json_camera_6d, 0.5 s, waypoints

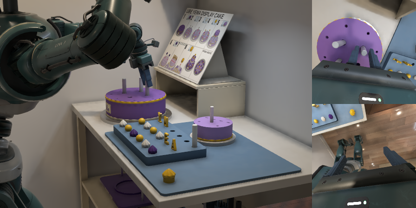R -101 -117 1161, 1 97 25, 36 23 -90, 110. L -34 -83 1943, 23 90 36, 44 23 -87, 30. Base. Camera 557, -1 -97 -26
{"right": {"position": [-0.101, -0.117, 1.161], "rotation": [0.933, -0.099, 0.345, 0.359, 0.235, -0.903], "gripper": 0.110}, "left": {"position": [-0.034, -0.083, 1.943], "rotation": [0.868, -0.360, 0.343, 0.439, 0.230, -0.869], "gripper": 0.030}, "base": [0.000, 0.000, 0.000]}

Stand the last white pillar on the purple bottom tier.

{"right": {"position": [-0.100, -0.117, 1.161], "rotation": [0.933, -0.099, 0.345, 0.359, 0.235, -0.903], "gripper": 0.110}, "left": {"position": [-0.014, -0.118, 1.872], "rotation": [0.899, -0.342, 0.271, 0.363, 0.240, -0.900], "gripper": 0.030}, "base": [0.000, 0.000, 0.000]}
